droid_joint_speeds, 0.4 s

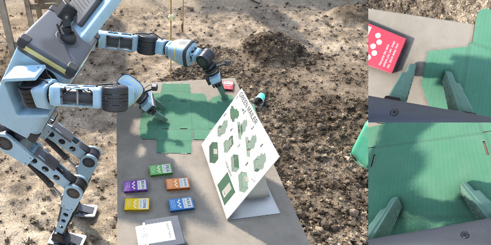R joints 130 12 -114 114 39 -70 104, 523 28 818, 68 20 -70, 28 -96 0, 95. L joints 112 19 -76 43 64 -65 33, 785 242 817, 46 0 -89, 12 -99 6, 44. Torso joints 325. Base. Camera 817 -1611 1948, -10 81 -58, 99 13 1

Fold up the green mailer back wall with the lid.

[-0.02, 0.01, -0.01, 0.01, -0.03, 0.00, 0.01, 0.13, 0.03, -0.13, 0.01, -0.14, -0.01, 0.00, -0.01, 0.60, 0.000, 0.000, 0.001, 0.002]
